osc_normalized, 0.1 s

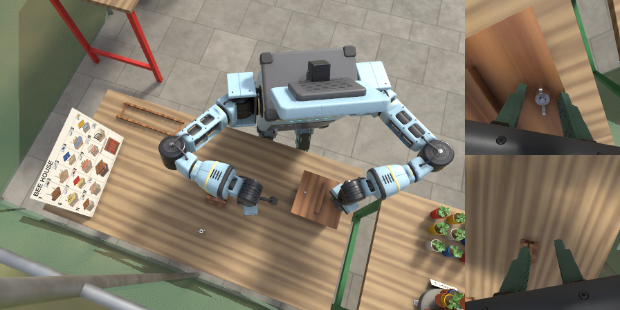R 419 -250 280, 0 0 -100, 100 0 0, 34. L 422 124 159, 0 0 -100, 88 48 0, 44. Base. Camera 659 -291 1540, -34 -1 -94, 7 100 -3

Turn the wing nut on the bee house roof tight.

[0.000, 0.000, 0.000, 0.000, 0.000, 0.000, 0.39, 0.000, 0.000, 0.000, -0.003, 0.006, 0.328, 0.20, 0.000, 0.000, 0.000]
